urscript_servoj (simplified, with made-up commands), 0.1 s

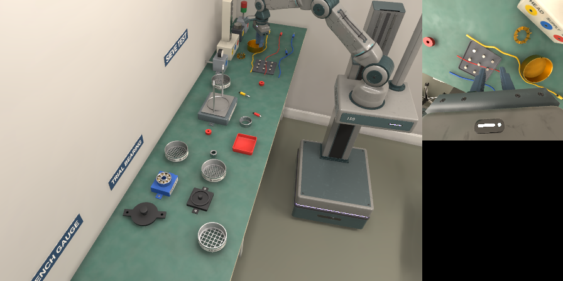R joints 111 48 -14 67 11 67 -67, -242 -564 933, 0 0 -100, -84 -54 0, 30. Torso joints 482. Base. Camera 1502 -440 1927, -68 -16 -71, -22 98 -1
servoj([1.9352, 0.8350, -0.2414, 1.1617, 0.1985, 1.1672, -1.1740])
rq_move(185)
set_torso([0.482])
set_base([0.000, 0.000, 0.0000])

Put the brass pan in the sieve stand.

servoj([2.0365, 0.9489, -0.2286, 0.9916, 0.1963, 1.2147, -1.2791])
set_base([0.000, 0.000, -0.0001])
